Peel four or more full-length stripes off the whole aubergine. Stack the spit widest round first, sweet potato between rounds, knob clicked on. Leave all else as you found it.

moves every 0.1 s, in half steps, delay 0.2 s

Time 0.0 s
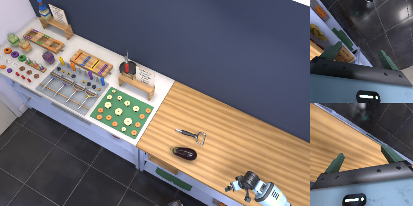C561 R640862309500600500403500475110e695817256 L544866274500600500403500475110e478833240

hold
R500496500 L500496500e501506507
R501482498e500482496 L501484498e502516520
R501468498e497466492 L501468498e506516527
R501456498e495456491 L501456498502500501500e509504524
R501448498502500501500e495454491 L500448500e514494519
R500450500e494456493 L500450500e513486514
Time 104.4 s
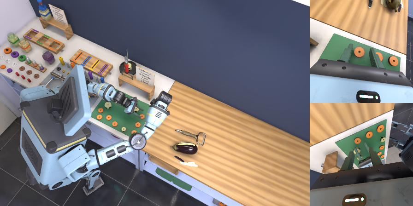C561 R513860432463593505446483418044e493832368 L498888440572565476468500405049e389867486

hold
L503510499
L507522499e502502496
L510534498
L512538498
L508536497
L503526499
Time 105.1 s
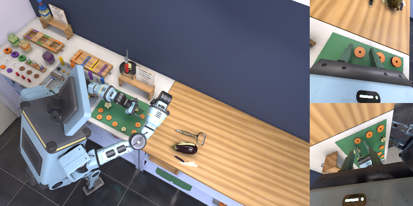C561 R513860432463593505446483418044e493832368 L500894440572565476468500405049e390869484

L500514500
hold
hold
L500500500500500500495
hold
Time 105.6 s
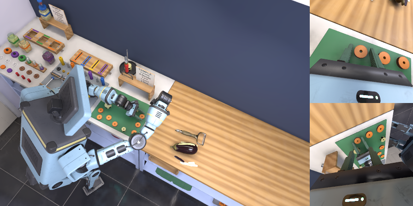C561 R513860432463593505446483418044e493832368 L501898440572565476468500405049e389870483

L500500500500500500495
hold
L500500500500500500495
hold
L500498500500500500495
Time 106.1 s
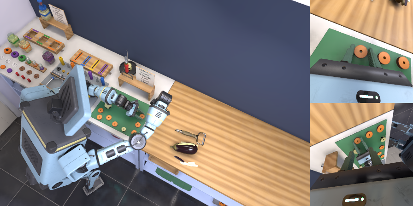C561 R513860432463593505446483418044e493832368 L501898440572565476468500405038e389870483

L500486500
L499472502500500500495
L492450509500500500504
L482430523500498500500
L464428543500496500500
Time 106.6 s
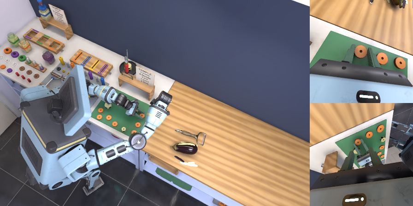C561 R513860432463593505446483418044e493832368 L500892441573564476468500405036e390868485

L449434558500494500500
L441438566500492500500
L440438568500490500500
L440440568500490500500
L440438568500490500500e442466544
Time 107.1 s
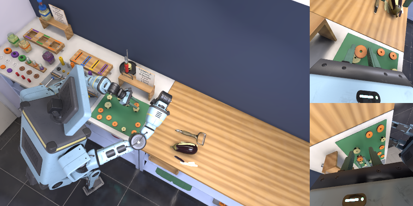C561 R512860433463593505446483418044e493832368 L487873456574564481475500403036e378861498

L440438568500490500500
L439438570499490502500
L440440568499490502500
L442440569500490500500
L442438569500490500500
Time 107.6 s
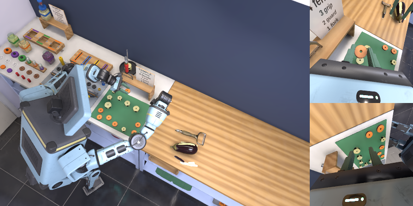C561 R513860432463593505446483418044e493832368 L470856475576564488484500401036e363852508

L440438568500490500500
L441440570500490500500
L446442575500490500500
L457448584500490500500
L469454593500490500500
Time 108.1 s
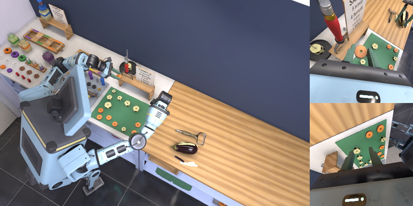C561 R512860432463593505446483418044e493832368 L455840495577564495494500400036e348844514

L487468601500490500500
L507480605500490500500
L526496607500490500500
L538504604502492501500
L547512599502494501500
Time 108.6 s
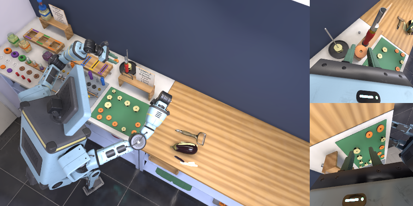C561 R512860432463593505446483418044e493832368 L454832523577564501502499400036e347839514

L550516596
L547516588501496498500
L543514577
L531510555
L519506532
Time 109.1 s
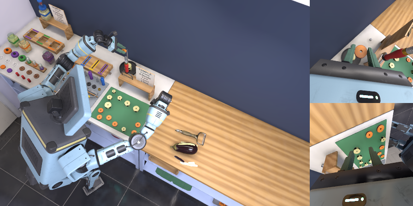C561 R513860433463593505446483418044e493832368 L467836549577564504505499400036e364834510

L509502515
L505502504502500501500
hold
hold
hold
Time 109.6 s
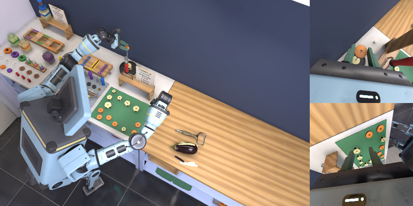C561 R512860432463593505446483418044e493832368 L469836552576564504506500400036e369832509

Le489486504
Le484476506
Le482472505
Le483472504
Le486472503
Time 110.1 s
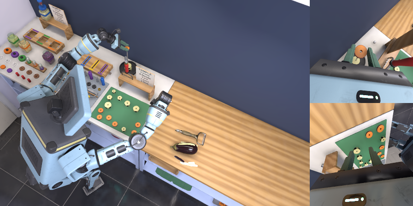C561 R512860432463593505446483418044e493832368 L469836552576564505506500400036e366828510

Le487474501
Le491474501
Le490476498
Le496476498
Le493472497
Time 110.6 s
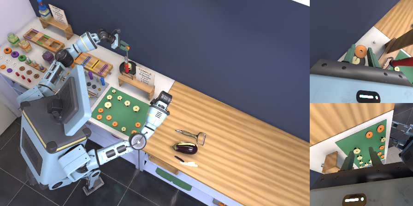C561 R512860432463593505446482418044e493832368 L469837552576564505506500400036e363821510

Le494472498
Re500504500 Le497476497
L500492500e497472492
Le501474494
Le499476493
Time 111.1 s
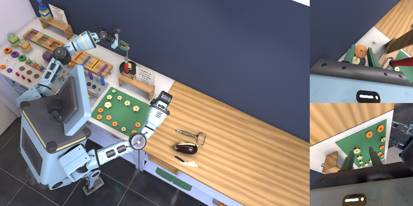C561 R513860432463593505446483418044e493832368 L469836552576564505506500400036e362813509

Le499472491
Le504476491
Le504478491
Le506480492
Le507476490
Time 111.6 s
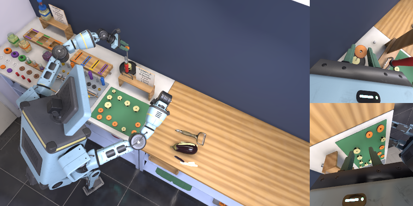C561 R513860432463593504446482418044e493832368 L469837552576564505506500400036e363807507

Le507476488
Le507482490
hold
L500500500
hold
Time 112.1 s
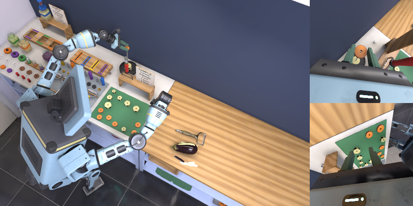C561 R513860432463593505446483418044e493832368 L469836552576564505506501400036e364802504

L500500500498500499500
hold
L499504502
L499512502
L499518502
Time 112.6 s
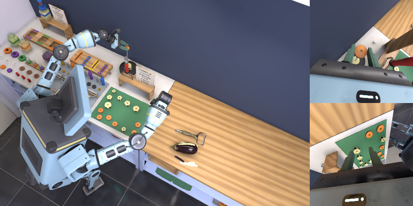C561 R513860432463593505446483418044e493832368 L469837552577564504506500400036e364802504

L502522501
L502526501
L502540501499500502500e495526511
L502560501e494534513
L501586503
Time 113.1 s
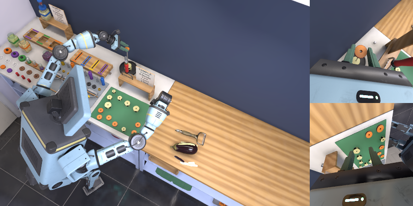C561 R512860432463593505446483417044e493832368 L469839552578562505506500400036e363805506

L499600502
L499612502
L499622502
L499626502
L499622502
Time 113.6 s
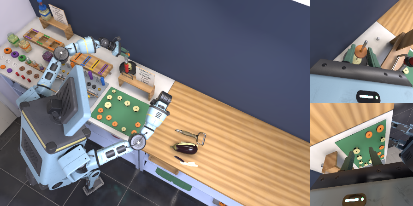C561 R512860432463593505446483418044e493832368 L469860552578562504506500400036e361815510

L497616501
L497602501
L497582501
L497566501
L497554501
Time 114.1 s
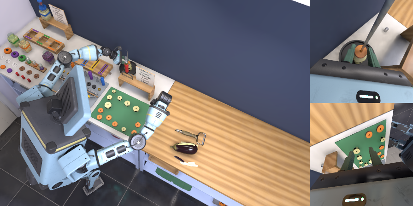C561 R512860432463593505446483418044e493832368 L469883552578563504506499400036e363828511

L497544501
hold
hold
hold
L497514501
L497502501499500506510
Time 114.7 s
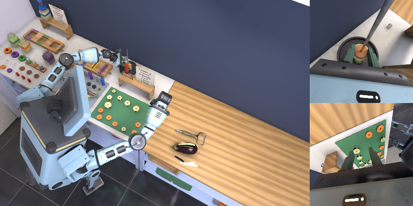C561 R512860432463593505446483418044e493832368 L469887552578562505506500400036e363831511

L497500501
L498500499499500502500
hold
L498498499
L491492501
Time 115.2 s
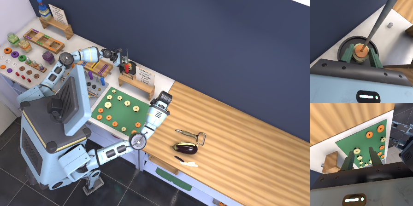C561 R512860432463593505446483418044e493832368 L469887552577564504506499400046e363830511

L478484499
L458466497e452458510
L441454490e432444510
L429452472e415442509
L429462448500502500517e407452503
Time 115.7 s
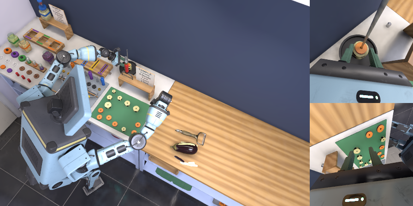C561 R513860433463593505446483418044e493832368 L460880551577564505506500400046e353821513

L439476424500504500500e412470501
L452496403497510501500e425486498
L463498395498518499500e433508499
L467502390500528500500e443528501
L470502389500534500500e450530500
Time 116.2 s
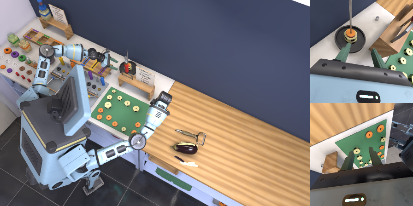C561 R512860432463593505446483418044e493832368 L445874533577564500501499400063e331814513

L475498387499538502500
L482496385499542502500
L487498383500542500500
L489500384498540499500
L490504387500540500500
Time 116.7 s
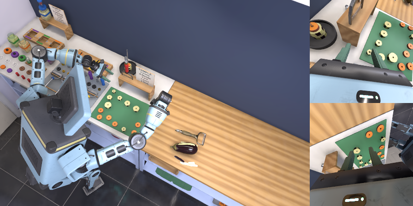C561 R512860432463593505446483418044e493832368 L438874502573564475468500405063e322820514

L491522389500542500500
L491538396499540502500e536518507
L491550411497536501500e541518507
L493554431498530499500e534526506
L494544454500522500500
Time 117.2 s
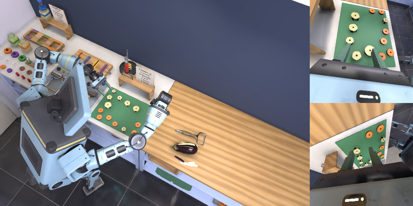C561 R513860432463593505446483418044e493832368 L434879473558565451436500424063e330823515

L497526472500514500500
L499512487
hold
hold
hold
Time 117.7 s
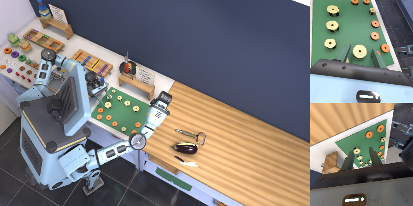C561 R513860432463593505446483418044e493832368 L433887463551564442425500434063e334828515

hold
L503512497
L508524491
L509532489
L508536491
L504534495
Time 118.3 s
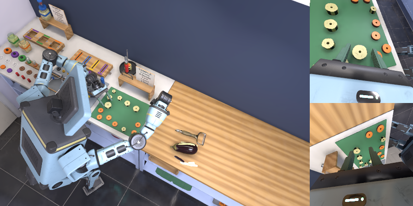C561 R513860432463593505446483418044e493832368 L434892462551564442425499434063e337829515

L501526498
L500514500
hold
hold
L498500499500500500495
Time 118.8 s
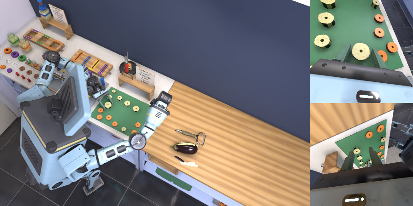C561 R513860432463593505446483418044e493832368 L435898461551564442425499434063e339833515

hold
L500500500500500500495
L500500500500500500495
L500500500500500500495
L500500500500500500495
L500500500500500500495
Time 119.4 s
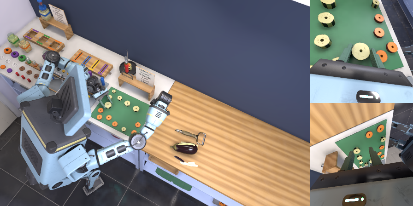C561 R513860432463593505446483418044e493832368 L435898461551564442425500434051e339833515

hold
L500498500500500500495
L500486500500500500504
L501472503
L503448512500496500500e487468499
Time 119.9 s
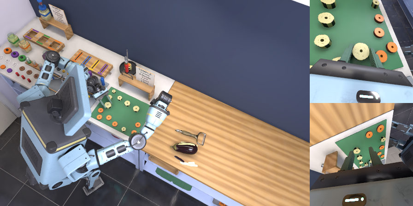C561 R513860432463593505446483418044e493832368 L435896461551564442425499434047e338832515

L506428527500492500504e477460499
L509424554500486500500e473464497
L514432578500478500500
L516432590500470500500
L518432590500468500500
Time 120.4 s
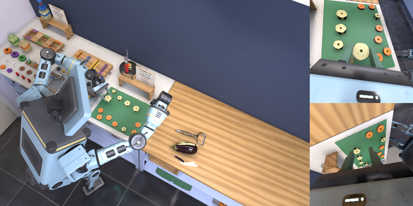C561 R513860432463593505446483418044e493832368 L437877475558564450435500424047e332823515

L518434590500466500500
L517434592500466500500
L516434594500466500500e486464492
L515434591500466500500
L516434590502466501500
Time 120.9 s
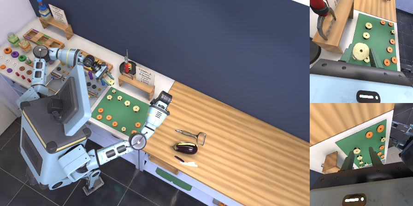C561 R513860432463593505446483418044e493832368 L442858500571564471462499407047e326815513

L515436591502466501500
L516432594501466498500
L519436593500466500500
L524442595500468500500e534482497
L534452593502474501500e548490499
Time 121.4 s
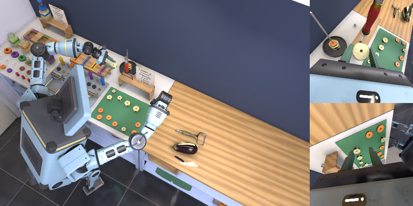C561 R512860432463593505446483418044e493832368 L447842523576564492491499400047e329807511

L548468590502482501500e569490497
L563480586501488498500
L569498571
L566510559502498501500
L551510539
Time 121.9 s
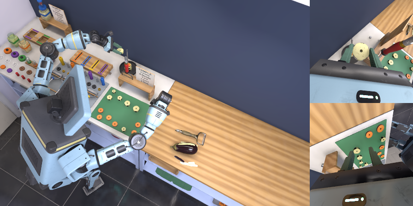C561 R513860432463593505446483418044e493832368 L463835547577564504506499400047e350807510

L532506522
L513504510
hold
hold
hold
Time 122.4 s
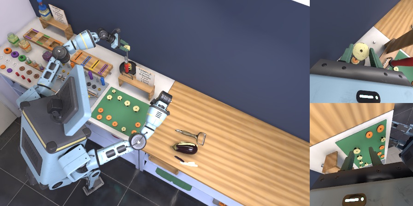C561 R513860432463593505446483418044e493832368 L469836552576564504506500400047e362810508

L502508501
L502514501
L502520501
L500524500
L499534502
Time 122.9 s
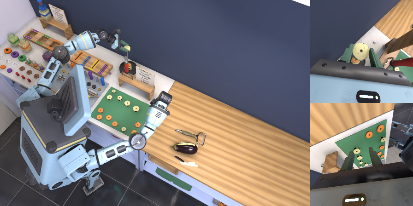C561 R513860432463593505446483418044e493832368 L469838552577564504506500400047e362811508

L499548502
L501570503
L499588502
L499600502
L499606502
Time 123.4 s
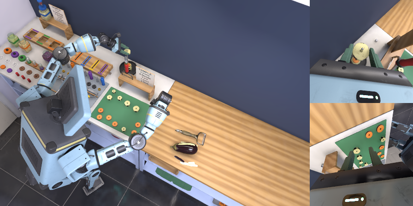C561 R512860432463593505446483418044e493832368 L469850552577563505506500400047e360817510

L499610502
L500608500e504546502
L500596500e509540499
L500580500e510534498
L500564500
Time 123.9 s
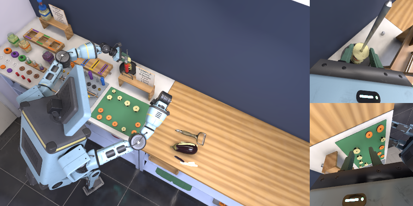C561 R512860432463593505446483418044e493832368 L469875552577563505506499400047e360829512

L497552501
L499542502
L500536500
L498530499
hold
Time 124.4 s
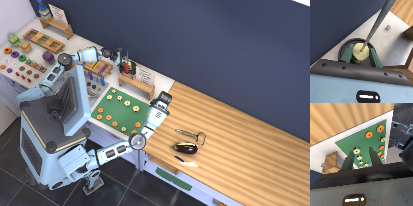C561 R512860432463593505446483418044e493832368 L469884552578563505506500400047e361834511

hold
hold
L498514499
L500502500498502506511
L500500500
L500498500499500502500
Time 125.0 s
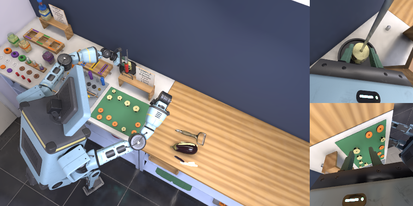C561 R513860432463593505446483418044e493832368 L469884552577563504506499400049e361834511

hold
L498498499
L489494500
L478482499
L458464497
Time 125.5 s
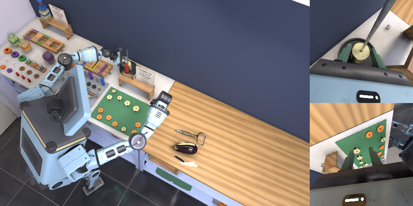C561 R513860432463593505446483418044e493832368 L468883552577564504506499400058e360833512

L439452489
L432448471
L434452445500500500495
L447464421500502500500
L461478403499506502500e439452491
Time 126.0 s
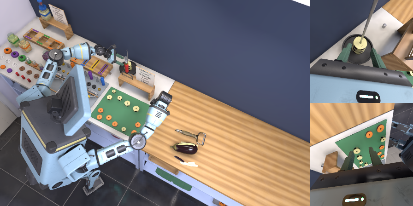C561 R512860433463593505446483418044e493832368 L455872548577564505506500400056e340821515

L470488393499512502500e449468491
L473490390498516499500e455488494
L477498388497518501500e460512498
L486496387500522500497
L492508388500522500500
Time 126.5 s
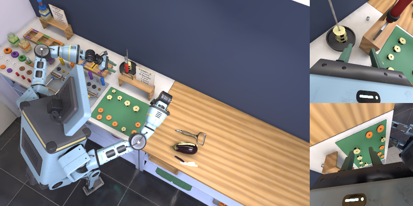C561 R513860432463593505446482418044e493832368 L444867521577564498498499400053e326815513

L498510388500522500500
L503518388499522502500
L508524390500522500500e532490503
L513528390500522500500e547490503
L514528393498522499500e556498502
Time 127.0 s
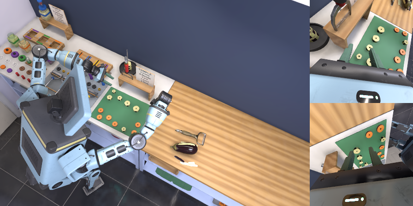C561 R512860432463593505446483418044e493832368 L442870490575564483477500403050e329814513

L514530393498522499500e560506502
L512532392500522500500e562516503
L512532392500522500500e566528503
Re500500500 L513528394500520500500e571532498
L514530393500520500500
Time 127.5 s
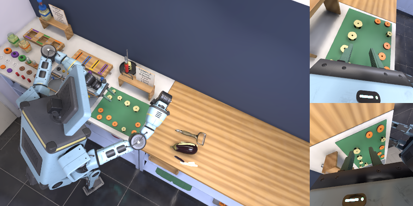C561 R513860432463593505446482418044e493832368 L445878460570564467458500409050e345817514

L515530395500522500500
L512528403500520500500
L510524415500516500500e567530481
L506516440500512500500
L502510464500508500500
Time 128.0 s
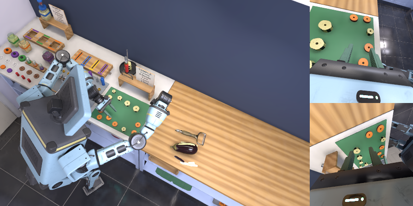C561 R513860432463593505446483418044e493832368 L448886432562564455441500419050e365827510

L501506483
hold
hold
hold
hold
